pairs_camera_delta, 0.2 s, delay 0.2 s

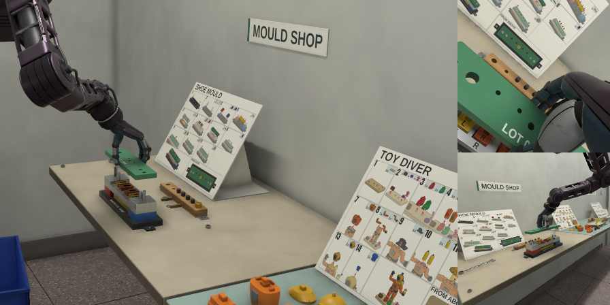R -258 19 1601, -4 96 27, 87 -9 48, 51, tips 12 7 105, 17 71 105, 3 71 106, -11 71 102, -23 68 92. Base. Camera 594, 4 -96 -27

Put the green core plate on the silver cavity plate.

position x=-4 y=+22 z=+10 grip=-15 thumb thumb_x=+0 thumb_y=+22 thumb_z=-3 index index_x=+0 index_y=-12 index_z=-1 middle middle_x=+0 middle_y=-8 middle_z=-1 ring ring_x=+0 ring_y=-3 ring_z=+0 little little_x=+0 little_y=+0 little_z=+0
